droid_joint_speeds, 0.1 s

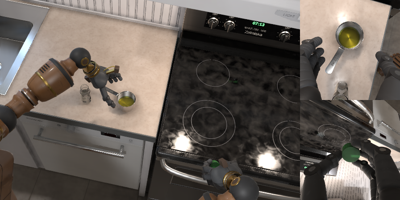R joints 45 -11 75 23 -98 -156, 711 -20 230, 26 54 -80, -96 22 -16, 32, tips 0 -23 144, 23 11 146, 0 26 146, -23 10 146. L joints 20 43 77 62 -79 46, 617 485 106, 41 -29 -87, -58 -82 1, 108, tips 0 64 145, 23 -62 146, 0 -62 146, -23 -62 147. Torso joints 907. Camera 231 -220 1306, 34 42 -84, 83 -55 7

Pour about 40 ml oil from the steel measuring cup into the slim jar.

[0.00, 0.00, 0.00, 0.00, 0.00, 0.00, 0.86, 0.000, 0.000, 0.000, 0.000, 0.000, 0.000, 0.000, 0.000, 0.000, 0.000, 0.000, 0.000, 0.00, 0.00, 0.00, 0.00, 0.00, 0.00, 0.14, 0.000, 0.000, 0.000, 0.000, 0.000, 0.000, 0.000, 0.000, 0.000, 0.000, 0.000, 0.000, 0.000]
